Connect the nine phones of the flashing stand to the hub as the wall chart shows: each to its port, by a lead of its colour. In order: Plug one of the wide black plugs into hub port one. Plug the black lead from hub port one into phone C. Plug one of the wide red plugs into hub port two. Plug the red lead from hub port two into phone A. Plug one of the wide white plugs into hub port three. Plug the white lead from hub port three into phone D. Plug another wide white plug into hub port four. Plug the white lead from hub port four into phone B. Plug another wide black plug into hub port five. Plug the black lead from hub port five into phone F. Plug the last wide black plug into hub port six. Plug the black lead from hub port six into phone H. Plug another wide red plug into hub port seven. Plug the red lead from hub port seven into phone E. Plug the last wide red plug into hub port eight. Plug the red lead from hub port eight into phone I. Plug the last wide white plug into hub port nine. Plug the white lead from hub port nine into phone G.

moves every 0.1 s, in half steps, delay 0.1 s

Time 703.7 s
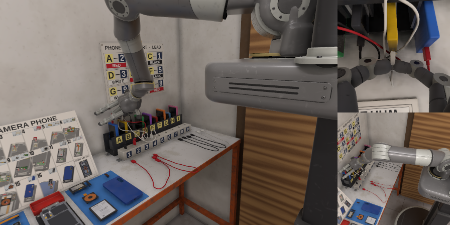C515 R432573513446568550426491433001t500484657i530627655m500509659r470626656e471458408

R500514500
R500516500
R503518499
hold
R500518500
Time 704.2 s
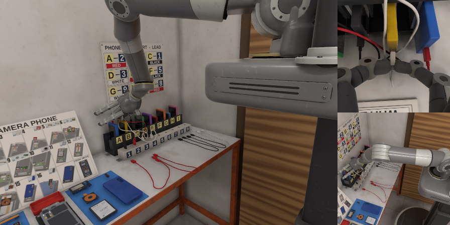C515 R432573513446567550427491433001t500484657i530627655m500509659r470626656e471458408

hold
hold
R503518499498490499500
R503518499498484499500
R502518501500496500500
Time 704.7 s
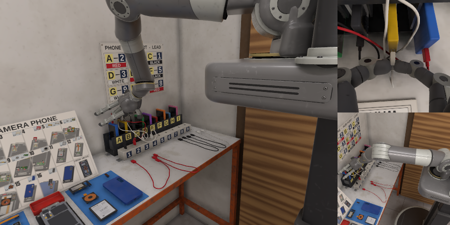C515 R432574513444568547430491429001t500484657i530627655m500509659r470626656e472458410

R500518500500512500500e489516479
R501518498498522499500
R501518498498520499500
R502518501501504498500
R502518501501488498500
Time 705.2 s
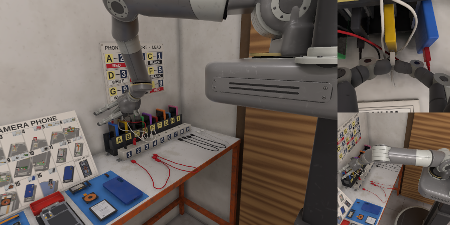C515 R432574513449568553423490437001t500484657i530627655m500509659r470626656e470458406

hold
hold
hold
R502520501
R502522501
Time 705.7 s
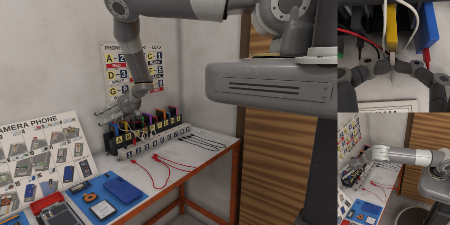C515 R432574513446568550426491433001t500484657i530627655m500509659r470626656e471458408

R502524501
R502524501498498499500
hold
hold
hold
hold
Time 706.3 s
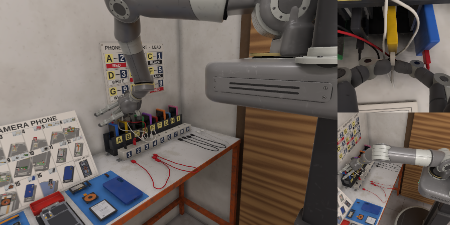C515 R432575513446568549427491432002t500485656i530627655m500510659r470626656e471459409

hold
R502508501t500510495m500483491
R503502499t500503498m500494497
R502502501t500499500m500501500
R502502501t500498500m500502500
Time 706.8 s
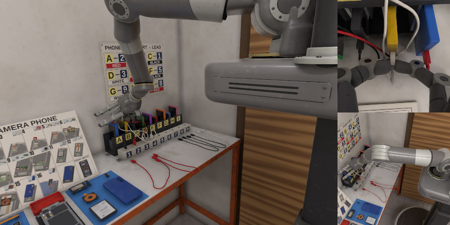C515 R432574513446568549427491432002t500484657i530627655m500509659r470626656e471458408

Rt500497500m500503500
Rt500495500m500503500
Rt500495500i500499501m500506500
Rt500498501m500507501r500499501
Rm500505501
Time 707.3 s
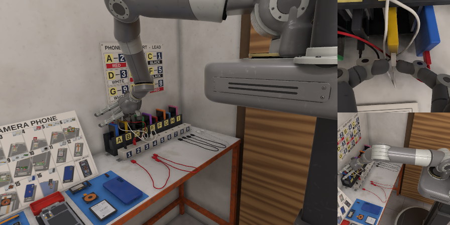C515 R432575513446568549427491432011t500480657i530626655m500515659r470626656e471459409

Ri500499501m500502501
R501500498t500499500m500501500
R505498496m500501500
R511494490
R516488484
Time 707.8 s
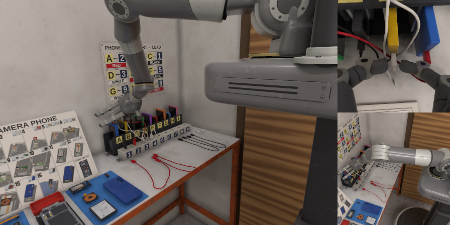C515 R433575513446568549427491432017t500479657i530625657m500519660r470625657e471458408

R525484478
R533480468
R537476466e498472473
R536476468
R529480471
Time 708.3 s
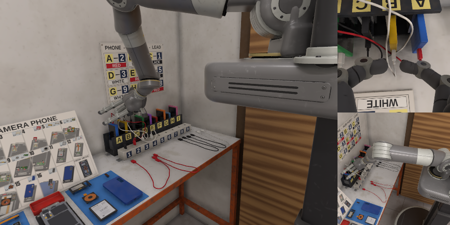C515 R441570506446568549427491432018t500478657i530625657m500520660r470625657e471452403

R521488480
R511494490
hold
hold
R510498499t500496500m500504500
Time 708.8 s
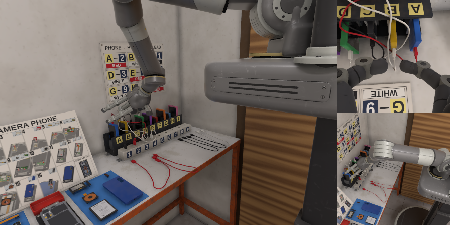C515 R445566501446568549427491432018t500478657i530625657m500520660r470625657e471447400

R522496495500502500500t500495500
R537492489
R547490484498502499500m500502500
R558490486495508497500
R563490489490514494500e509472493
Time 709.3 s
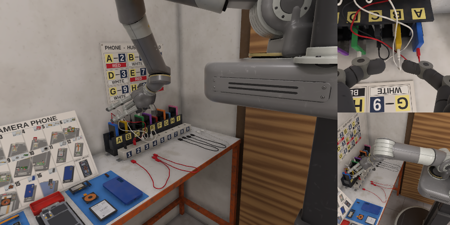C515 R453565499447569550426491433026t500474657i530625657m500524660r470625657e472444400

R561492495487522490500t500500501e511468493
R558496497487526487500e515464495
R554498500485530486500e517462499
R553498501485530486500e520460505
R553496501485530486500e524460510
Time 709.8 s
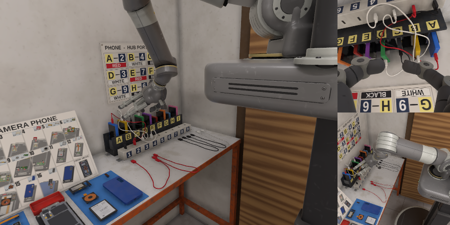C515 R470563497464578551413491452027t500474658i530625657m500524660r470625657e476435399

R554498500486532485500e528458515
R548498501489530487500e531460523
R538498502492524490500
R528500500493516491500
R519500500497512493500
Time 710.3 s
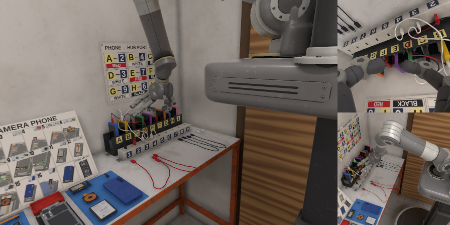C515 R484563497487586548403498478027t500474658i530625657m500524660r470625657e483425404

hold
hold
R500500500498500499500
hold
hold
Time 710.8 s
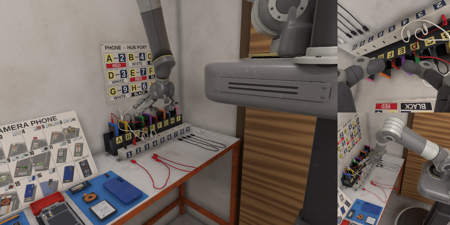C515 R487563497492588548401500483027t500474658i530625657m500524660r470625657e486422406

hold
R500500500499502502500
R503502502500506504500
R507506504499512506500
R510510506498518508500
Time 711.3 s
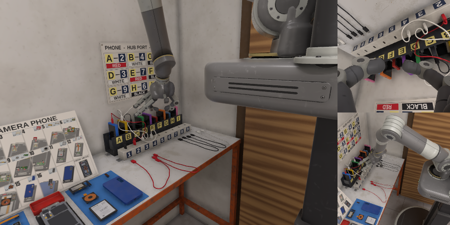C515 R487563497492588547401499485027t500474658i530625657m500524660r470625657e486422407

R513512510497524512500
R517514510497530517500
R519516511495536520500
R522518513496540523500
R526520515496544523500
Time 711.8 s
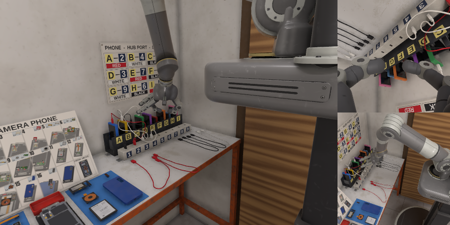C515 R491567500492588546402485512027t500474658i530625657m500524660r470625657e489423414

R528522515493550526500e529502548
R531522519494554529500e536502552
R535522519494558529500e537504550
R536522517493562531500e539502551
R536520517495564532500e544502552
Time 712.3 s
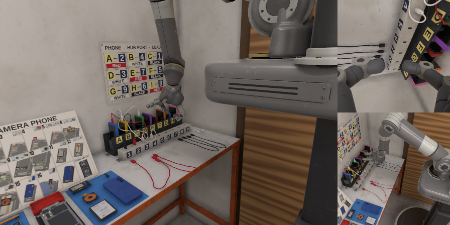C515 R499573505493589546427464558027t500474658i530625657m500524660r470625657e496425426

R539520516495566532500e547504549
R539520516494566534500
R539518516494568534500
R540516515495568532500
R538516514495566532500
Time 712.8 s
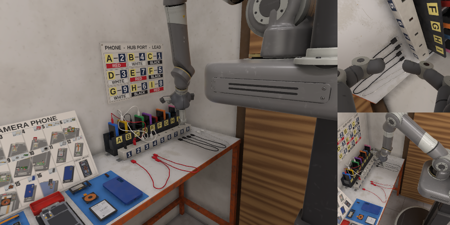C515 R510579509495589545491454589027t500474658i530625657m500524660r470625657e509426440

R538514514495564532500e560502540
R537512513496564530500e559504538
R535510512495560527500e556502531
R532508510496556526500e552502526
R530508509497552524500
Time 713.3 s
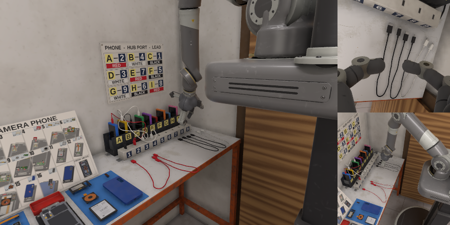C515 R520583513497590544558466574027t500474658i530625657m500524660r470625657e524427450

R528506508497548521500
R525504505497542521500
R519504504497536517500
R516502505497530512500
R511502504498524511500
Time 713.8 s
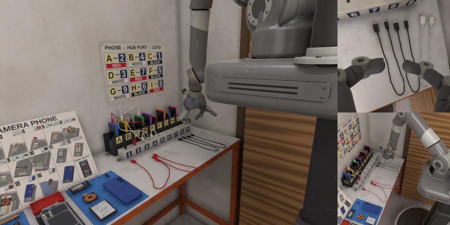C515 R528584515498591542590483540027t500474658i530625657m500524660r470625657e535428455

R511502502499518509500e528500508
R507500500500510504500e522500506
R503500502501504503500
R499500502
hold
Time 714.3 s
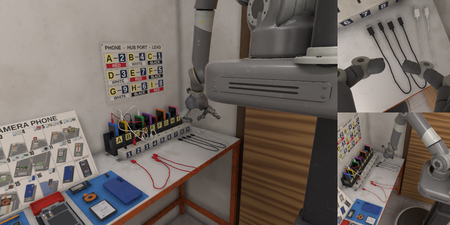C515 R530584516498591542596490526027t500474658i530625657m500524660r470625657e540428457

hold
R495506504
R488514509
R476528516
R467538524
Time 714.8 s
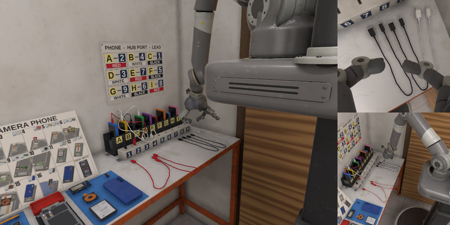C515 R529586517498591542596490527027t500474658i530625657m500524660r470625657e539430457

R458548531
R455552536
R457554533
R462554528
R471546525
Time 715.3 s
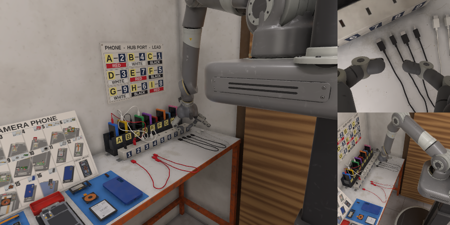C515 R518600525498591541596490527027t500474658i530625657m500524660r470625657e528445460

R480538518
R488526512
R492516505500500500500
R499506502
R500502500
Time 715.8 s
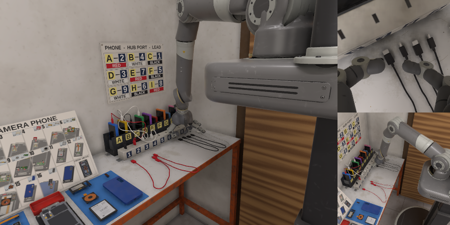C515 R512609530498591541596490527027t500474658i530625657m500524660r470625657e522456461

hold
hold
R500506500
R500512500
R501518503
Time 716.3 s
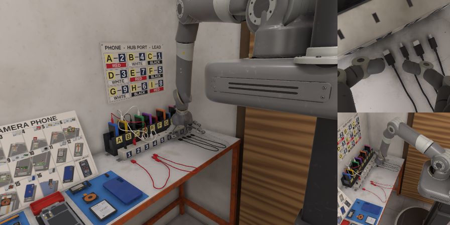C515 R512610530498591542596490527027t500474658i530625657m500524660r470625657e522457461

R501522503
R500522500
R500520500
R499514502
R500510500
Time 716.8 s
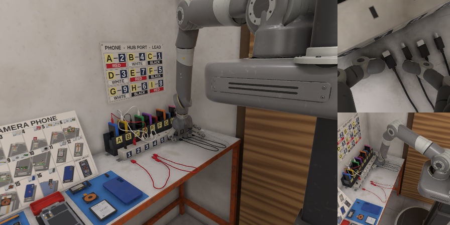C515 R512616530498591542596490527027t500474658i530625657m500524660r470625657e522462462

hold
hold
R500504500t500504500m500495500
hold
Rm500495500
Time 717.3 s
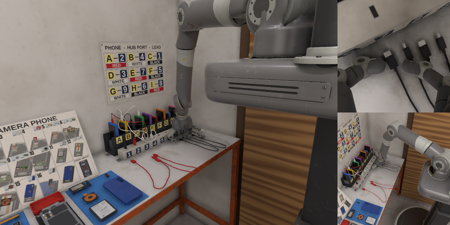C515 R512617530498591542596490527023t500475657i530625657m500522660r470625657e522463463

Rt500503501m500495500
Rm500495500
Rt500503501m500495500
Rt500503500m500495500
Rt500504500m500499500
